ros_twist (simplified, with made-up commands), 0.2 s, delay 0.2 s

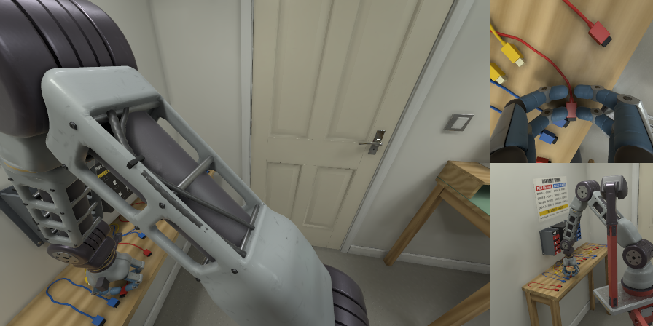R 712 233 832, 11 -5 -99, -42 -91 0, 7, tips 18 -12 131, 18 12 131, -18 14 132, -18 -13 132. Base. Camera 277 132 1414, 65 -56 -51, -65 -76 0

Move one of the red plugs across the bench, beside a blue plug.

twist: {linear: {x: 0.000, y: -0.001, z: -0.003}, angular: {x: 0.00, y: 0.00, z: 0.00}}
gripper: {position: 0.007}
thumb: {thumb_x: 0.000, thumb_y: 0.000, thumb_z: 0.000}
index: {index_x: 0.000, index_y: 0.000, index_z: 0.000}
middle: {middle_x: 0.000, middle_y: 0.000, middle_z: 0.000}
ring: {ring_x: 0.000, ring_y: 0.004, ring_z: -0.005}
cmd_vel: {linear: {x: 0.000, y: 0.000}, angular: {z: 0.00}}
